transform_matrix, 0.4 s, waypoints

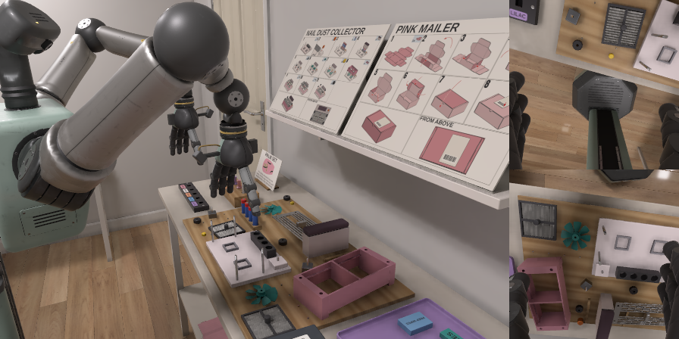R 424 -239 258, 0 0 -100, 0 100 0, 126, tips 0 -75 145, 23 74 147, 0 74 147, -23 74 147. L 472 122 273, 0 0 -100, 0 -100 0, 126, tips 0 76 145, 23 -74 147, 0 -74 147, -23 -74 147. Base. Camera 0 -967 614, 52 79 -32, 83 -56 -4
right matrix: -1.000 0.001 -0.004 0.424 0.001 1.000 0.000 -0.239 0.004 0.000 -1.000 0.258; gripper: 0.126; thumb: 0.000 -0.075 0.145; index: 0.023 0.074 0.147; middle: 0.000 0.074 0.147; ring: -0.023 0.074 0.147
left matrix: 1.000 0.001 -0.004 0.472 0.001 -1.000 -0.001 0.122 -0.004 0.001 -1.000 0.273; gripper: 0.126; thumb: 0.000 0.076 0.145; index: 0.023 -0.074 0.147; middle: 0.000 -0.074 0.147; ring: -0.023 -0.074 0.147
base: 0.000 0.000 0.000

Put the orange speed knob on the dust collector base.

right matrix: -1.000 0.001 -0.001 0.423 0.001 1.000 0.000 -0.240 0.001 0.000 -1.000 0.258
left matrix: 1.000 0.000 -0.001 0.470 0.000 -1.000 0.000 0.121 -0.001 0.000 -1.000 0.273
base: 0.038 -0.018 -0.174
